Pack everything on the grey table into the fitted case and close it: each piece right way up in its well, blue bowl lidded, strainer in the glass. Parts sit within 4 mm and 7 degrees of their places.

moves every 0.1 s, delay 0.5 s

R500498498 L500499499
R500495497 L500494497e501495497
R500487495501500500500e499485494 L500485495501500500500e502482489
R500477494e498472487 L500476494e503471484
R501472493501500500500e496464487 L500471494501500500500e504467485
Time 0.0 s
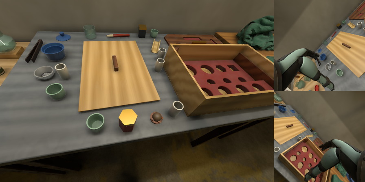C552 R579496295499600500477500597081t513490603i518589604m503590605e619498225 L453511294500600501523501403080t513510603i518411604m503410605e399498238 E486526

R500472496501500500500e496465490 L500473497501500500500e505470489
R499476500e498468494 L500477501e504474492
R499481502e500471496 L499481502e503476493
R499483502e501472497 L499483501e503477493
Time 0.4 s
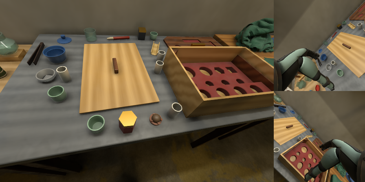C550 R578496297499600500477499597081t513490603i518589604m503590605e617497225 L453511296499600501523501403080t513510603i518411604m503410605e399496236 E486526

R499482501500500500500e500472498 L499483501e503478494
R499486501e502474499 L499487501499500499500e502480496
R499494502499500500500e503483501 L498495502e501488499
R499500502e501494503 L499501501
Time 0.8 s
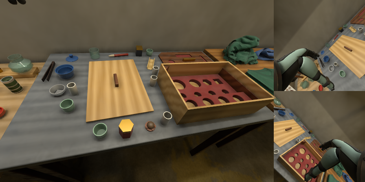C546 R576502307499600501476499597081t513490603i518589604m503590605e614500231 L450517305499600502524502403080t513510603i518411604m503410605e399500240 E486526

hold
L499498500
hold
hold
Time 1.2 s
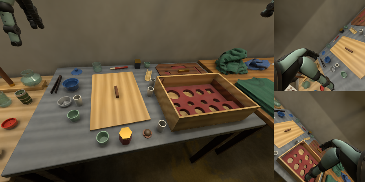C543 R574509315499600500476500597081t513490603i518589604m503590605e613500237 L448524313500600501524501403080t513510603i518411604m503410605e398502244 E486526

L500498497
L498502499500501499500
L495507502499502498500e494511505
L492512503498502497500e491517507
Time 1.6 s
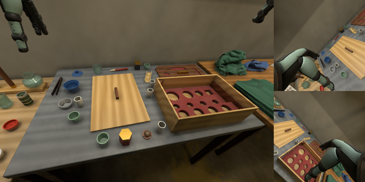C543 R574509315499600499476501597081t513490603i518589604m503590605e613500236 L448524312500600501524501403080t513510603i518411604m503410605e398502243 E486526

L489516503498503495500e486524506
L486520502498504494500e483528504
L481524501498503494500e481531501
L476526500498503493500e479537499
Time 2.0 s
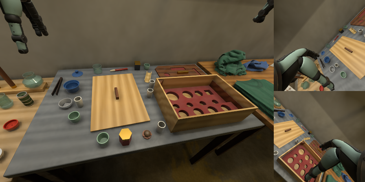C543 R574509315499600499476500597081t513490603i518589604m503590605e613500237 L447527313502600499522499402080t513510603i518411604m503410605e396504244 E486526

L473528499499502493500e478540495
Re499500502 L468529497500501494500e478540488
L464530494501500496500e479540483
L461529491501498497500e481537479
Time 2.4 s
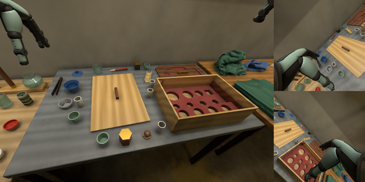C543 R574509315499600499476500597081t513490603i518589604m503590605e613500236 L441536315509600496518495402080t513510603i518411604m503410605e389516245 E486526

L460528488501497499500e483534475
L460526485501497501500e485526470
L461524482501496503500e487523468
L463521481501496505500e490519469
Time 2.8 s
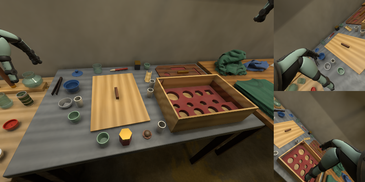C543 R574509315499600499476500597081t513490603i518589604m503590605e614500236 L426551313518598496515494401080t513510603i518411604m503410605e379533239 E486526

L466517481500497506500e493513472
L471513481500498507500e495508474
L476511482500499507500e497504478
L481507484499499507500e498501482
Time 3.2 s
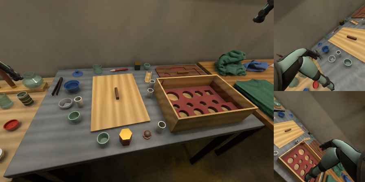C543 R574509315499600500476500597081t513490603i518589604m503590605e614500237 L410561308518598500520496402080t513510603i518411604m503410605e372546225 E486526

L485505487499499506500e499501487
L490504490499499505500
L493502493
L497499496500500502500
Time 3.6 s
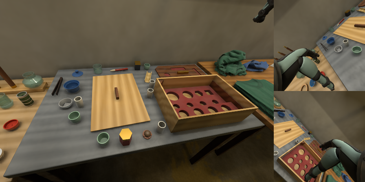C543 R574509315499600499476500597081t513490603i518589604m503590605e614500237 L397568300508600501523499403080t513510603i518411604m503410605e369549212 E486526

hold
hold
hold
L500499498
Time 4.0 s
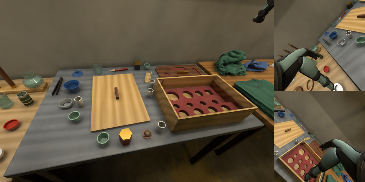C543 R574509315499600499476500597081t513490603i518589604m503590605e614500237 L391571296501600500524500403080t513510603i518411604m503410605e369548207 E486526

R501499499
R503505501
R505516505498499501500e509511510
R506528509496498502500e515520519
R504540513494496502500e520528526
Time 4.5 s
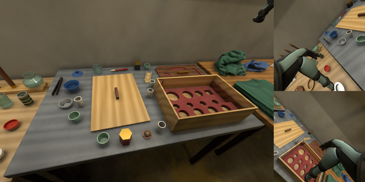C543 R574509315499600499476500597081t513490603i518589604m503590605e613500237 L391570296500600500524500403080t513510603i518411604m503410605e369548207 E486526

R497550515494494501500e520536534
R486558514494491501500e517544541
R471562512495488500500e511550547
R457560508497485500500
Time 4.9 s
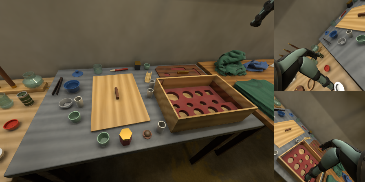C543 R575516317498600496474503597081t513490603i518589604m503590605e618505241 L391570296500600500524500403080t513510603i518411604m503410605e369548207 E486526

R444555502499482500500
R435547494502480500500
R430536486504479501500
R431526480506480502500e467538546
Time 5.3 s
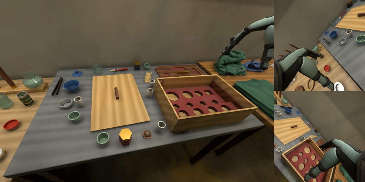C543 R571538323498599488464511593081t513490603i518589604m503590605e625523258 L391570295500600500524500403080t513510603i518411604m503410605e369548206 E486526

R438518476507481503500e465533539
R449511475506484503500e467525530
R461506478505488503500e472518522
R475502484504492503500
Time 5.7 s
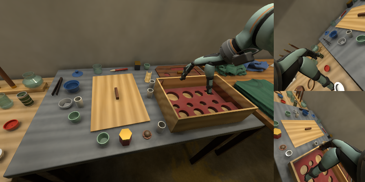C543 R545562323502599488439511579081t513490603i518589604m503590605e618544281 L391571295500600500524500403080t513510603i518411604m503410605e369548206 E486526

R490500492502496502500
hold
R501499499
hold
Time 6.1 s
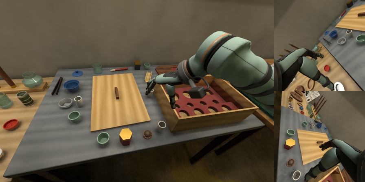C543 R519570313502600498421503561081t513490603i518589604m503590605e604555295 L391571295500600500524500403080t513510603i518411604m503410605e369548206 E486526

hold
hold
hold
R502497499
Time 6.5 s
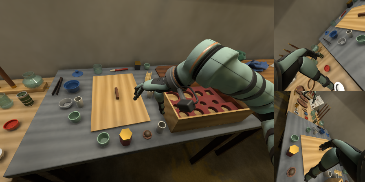C543 R515570311500600500417500556081t513490603i518589604m503590605e602556296 L391571295500600500524500403080t513510603i518411604m503410605e369548206 E486526

hold
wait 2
R495508496500497500500t500505501i500495501m500494500
R487518492500495500500t500511501i500489501m500489500
R480528488500492500500t500511501i500487501m500488500
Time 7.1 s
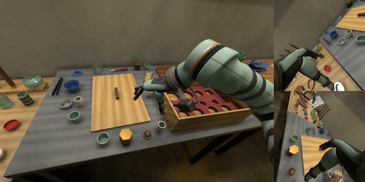C543 R515570311500600500417500556081t513490603i518589604m503590605e602556296 L391571295500600500524500403080t513510603i518411604m503410605e369548206 E486526

R475536485500490500500t500505500i500497500m500501500e478537506
R474538484500489500500t500511501i500495501m500497500e476541504
R476536485500490500500t500502500i500499500
R482527488500492500500t500503500i500498500m500495500
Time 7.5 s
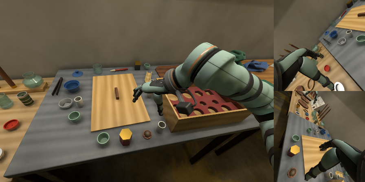C543 R512574309500600500415500553076t513495604i518583606m503584605e600559297 L391571295500600500524500403080t513510603i518411604m503410605e369548206 E486526

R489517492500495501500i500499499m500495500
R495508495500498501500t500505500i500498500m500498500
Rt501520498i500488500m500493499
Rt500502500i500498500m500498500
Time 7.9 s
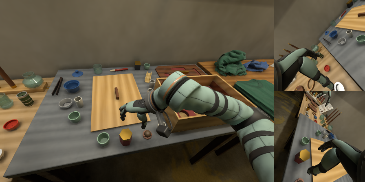C543 R500593302501600500407501538059t513505605i518575606m503578605e590575299 L391571295500600500524500403080t513510603i518411604m503410605e369548206 E486526

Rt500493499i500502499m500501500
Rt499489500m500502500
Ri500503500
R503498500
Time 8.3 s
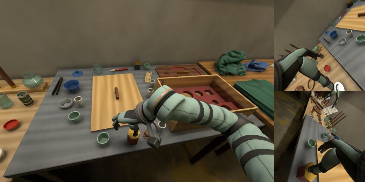C543 R497596301500600500406500535048t513512605i518571606m504573605e588579298 L391570295500600500524500403080t513510603i518411604m503410605e369548206 E486526

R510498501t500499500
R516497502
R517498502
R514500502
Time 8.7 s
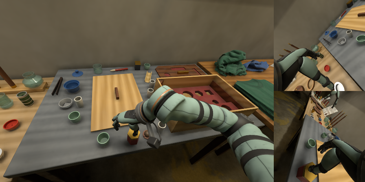C543 R497596301500600500406500535055t513506604i518573605m503573605e588579298 L391571295500600500524500403080t513510603i518411604m503410605e369548206 E486526

R508500501
hold
hold
R501508499501501500500t500504500i500497500m500497500e498512496
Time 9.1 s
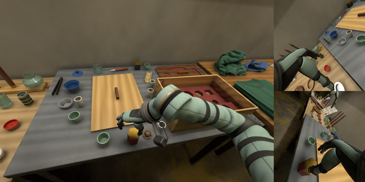C543 R503596302500600500406500535056t512505604i518574606m503573605e594578296 L391570295500600500524500403080t513510603i518411604m503410605e369548206 E486526

R501517499t500503500i500499500m500499500
R501518499t500508500i500496500m500498500
R501515499t500504500i500496500m500496500
R500508498t500504500i500496500m500495500
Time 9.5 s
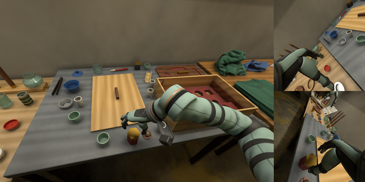C543 R505596302500600500406500535056t512505604i518574606m503573605e596578295 L391571295500600500524500403080t513510603i518411604m503410605e369548206 E486526

R500501499t500504500i500495500m500495500
Ri500495500m500495500
R501499499t500504500i500495500m500495500
Rt500501500i500499500m499500500
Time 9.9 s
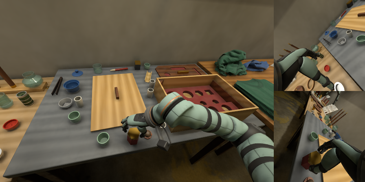C543 R505604302500600500407500536045t513511604i518569606m504569605e596585291 L391570295500600500524500403080t513510603i518411604m503410605e369548206 E486526

Rt500507499i500496499m500499500
Rt501513498i500493499m500498499
R501498499t501514498i500492499m500496499
R501490500t501514498i500491499m500494499
R503481502500502500500i500490498
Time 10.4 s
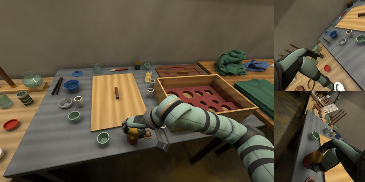C543 R505605302500600500407500536039t513514605i518565605m503566605e596585291 L391570295500600500524500403080t513510603i518411604m503410605e369548206 E486526

R510472506500506500500
R518466511500510500500t501514497
R528466518500516500500e520470497
R535468524500521500500e525470491
R539469527500523500500e526468488
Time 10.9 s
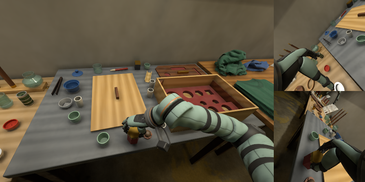C543 R505601302500600500407500537038t513514605i518565605m503565605e596582293 L391570295500600500524500403080t513510603i518411604m503410605e369548206 E486526

R540469527500524500500e524468487
R539470528501524500500
R540472528501524500500
R542480529500525500500
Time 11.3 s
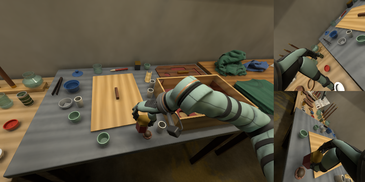C543 R519585312500600500421500561038t513514604i518564605m503565605e605569292 L391571295500600500524500403080t513510603i518411604m503410605e369548206 E486526

R544490531500527500500
R545499532500527499500
R546505532501527499500e506496491
R545510531501527499500e505503494
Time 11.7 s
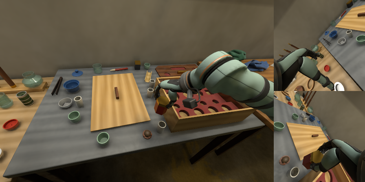C543 R536573325499600500449499586038t513514604i518564605m503565605e615554284 L391570295500600500524500403080t513510603i518411604m503410605e369548206 E486526

R544513530501527499500
R544515531501527500500
R544515531500527499500
R544516531500527499500
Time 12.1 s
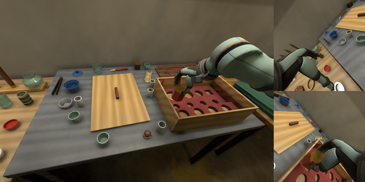C543 R556574340499600500488500599038t513514604i518564605m503565605e621548278 L391570295500600500524500403080t513510603i518411604m503410605e369548206 E486526

R543515530501526499500
R543516530501526499500
R542516530501526499500
R537517526501523499500
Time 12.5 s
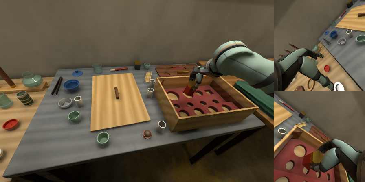C543 R575580354499600500529501596038t513514604i518564605m503565605e621549277 L391570295500600500524500403080t513510603i518411604m503410605e369547206 E486526

R530518521501518499500
R519518513501512498500
R508517506500506498500
R503510501500502499500
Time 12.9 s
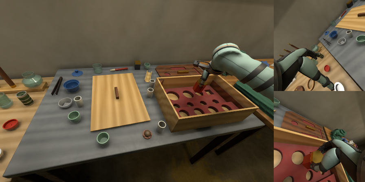C543 R592586366499600500560501580038t513514604i518564605m503565605e617554283 L391570295500600500524500403080t513510603i518411604m503410605e369547206 E486526

R500503499
hold
hold
hold
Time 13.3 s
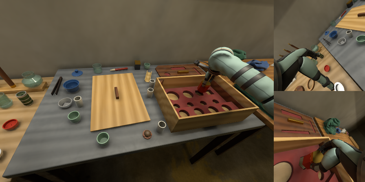C543 R602594373500600500575500566038t513514604i518564605m503565605e612558287 L391570295500600500524500403080t513510603i518411604m503410605e369547206 E486526

hold
hold
R499498499
hold
hold
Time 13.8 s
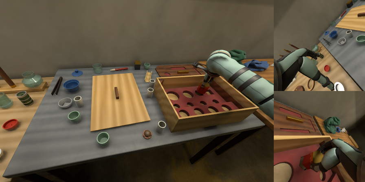C543 R602595373500600500575500566038t513514604i518564605m503565605e612559287 L391570295500600500524500403080t513510603i518411604m503410605e369547206 E486526

hold
R499501499499500499500
R498504500498501499500
R499505500
R500506499
R500507498
R500508498
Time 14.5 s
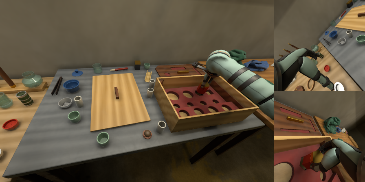C543 R601595373500600500575500566038t513514604i518564605m503565605e612559288 L391570295500600500524500403080t513510603i518411604m503410605e369547206 E486526

R500509499
R500508499
R500504499
R500500499i499491499m501495499
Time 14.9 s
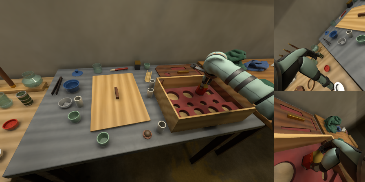C543 R601599373501600498576500565038t513514604i518564605m503565605e611561288 L391570295500600500524500403080t513510603i518411604m503410605e369547206 E486526

hold
hold
Rt500507499i500496499m500497499
Rt500499500i501500500m499500500
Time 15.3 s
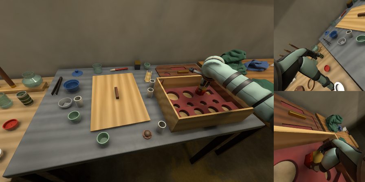C543 R601603373501600498576500565038t513514604i518564605m503565605e611562288 L391570295500600500524500403080t513510603i518411604m503410605e369547206 E486526

Ri500501500m500501500
Rt500499500i500502500m500502500
Rt500498500i500502500m500502500
Rt500498500i500503500m500503500
Rt500497500
Ri500502500m500502500
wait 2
R500492499t500498500i500502500m500502500
R499480499
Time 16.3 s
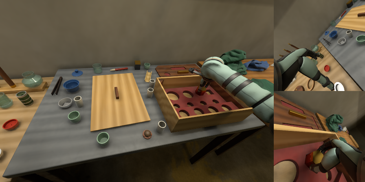C543 R601603373501600498576500565047t513509604i518569605m504569605e611563288 L391570295500600500524500403080t513510603i518411604m503410605e369547206 E486526

R494471498500498500500t500499500
R486468496500494500500
R473472493500490500500
R458480491500485500500
R448486490499481501500t500503500i500498500m500499500
R443490488499479501500t501507500i499495500m500498500
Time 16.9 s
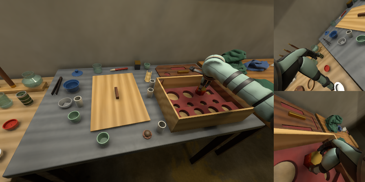C543 R600598373501600498575500566050t512508604i518570605m504571605e611560288 L391570295500600500524500403080t513510603i518411604m503410605e369547206 E486526

R441492488500478501500t500502500i500499500m500499500
R441493488500478501500i499500500m500498500
R441493488499478501500i500501500m500499500
R441493488499478501500
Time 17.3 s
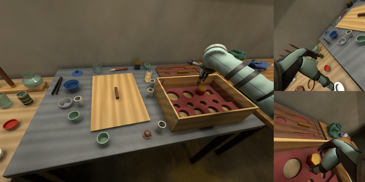C543 R583587370501600498559500581050t512508604i518570605m504571605e610558290 L391570295500600500524500403080t513510603i518411604m503410605e369547206 E486526

R441494488500478501500
R441496488500478502500
R441500488499478502500
R442503488500478501500
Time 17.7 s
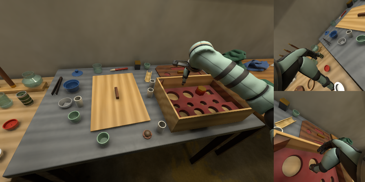C543 R560585365502600499533501595045t513511604i517569605m504569605e604559294 L391570295500600500524500403080t513510603i518411604m503410605e369547206 E486526

R442506488500478501500
R442507488500478501500
R442508488500478501500
R443508488500478501500
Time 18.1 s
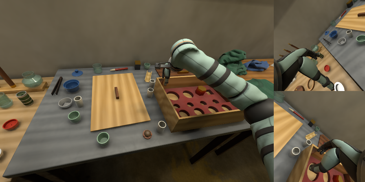C543 R534583360501600499499501600046t513510604i518569605m504569605e593562301 L391570295500600500524500403080t513510603i518411604m503410605e369547206 E486526

R443507488500478501500
R443507488500479501500
R443507488500479502500
R443508488500478502500
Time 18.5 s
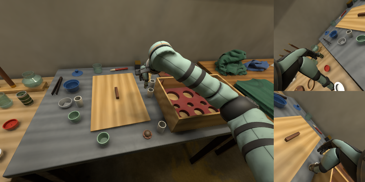C543 R508586355501600499466502594046t513510604i518569605m504569605e578567306 L391570295500600500524500403080t513510603i518411604m503410605e369547206 E486526

R442508489501478501500
R442507489501479501500
R445507488501479501500
R449507489501480501500
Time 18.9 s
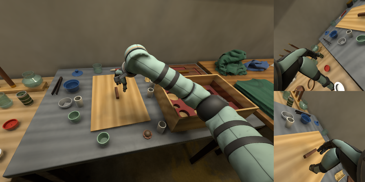C543 R482590350501600498437502578046t513510604i518569605m504569605e559570307 L391570295500600500524500403080t513510603i518411604m503410605e370547206 E486526

R458506491500484502500
R471505493500489501500
R483503496501493501500
hold
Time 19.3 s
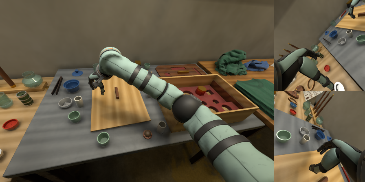C543 R453594345501600499413502549046t513510604i518569605m504569605e538568304 L391570295500600500524500403080t513510603i518411604m503410605e370547206 E486526

R501499499
hold
hold
hold
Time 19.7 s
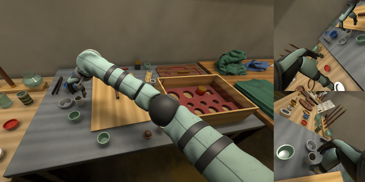C543 R439597342501600499405501532046t513510604i518569605m504569605e522564299 L391570295500600500524500403080t513510603i518411604m503410605e370547206 E486526

hold
R503497499
R504497498
R503498498
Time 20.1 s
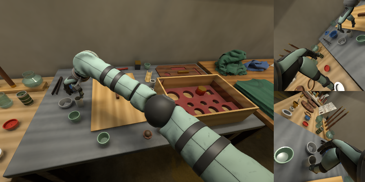C543 R438597342500600500405500531046t513510604i518569605m504569605e522564299 L391570295500600500524500403080t513510603i518411604m503410605e370547206 E486526

hold
hold
R501507499t500503500i500497500m500497500
R500516500i500498500m500499500
R500517500t500507500i500496500m500498500
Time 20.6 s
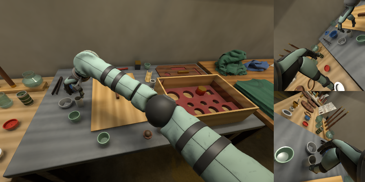C543 R438597342500600500405500531046t513510604i518569605m504569605e523564299 L391570295500600500524500403080t513510603i518411604m503410605e370547206 E486526

R501514498t500504500i500496500m500496500
R502507498t500504500i500495500m500495500
R502501498t500504500i500495500m500495500
Ri500495500m500495500
Rt500504500i500495500m500495500
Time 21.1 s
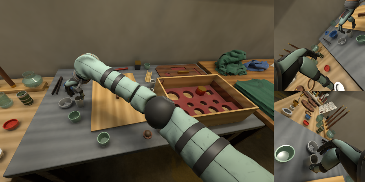C543 R438603342500600499405500531041t513514604i518566605m504567605e522566298 L391570295500600500524500403080t513510603i518411604m503410605e370547206 E486526

Rt500499500i500495500m500495500
Ri500500499m500495500
Rt500504499i500498499m500500499
Rt501511498i500496499m500500499
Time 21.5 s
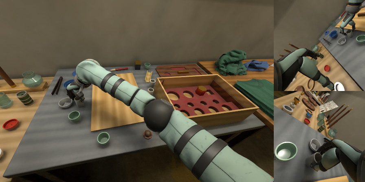C543 R438605342500600500405500531030t513518605i518560605m504561605e522568298 L391570295500600500524500403080t513510603i518411604m503410605e370547206 E486526

Rt501515497i500492499m500498499
R502496499t501515497i500490498m500496499
R504489499t501513497m500495499
R507481499i499490497
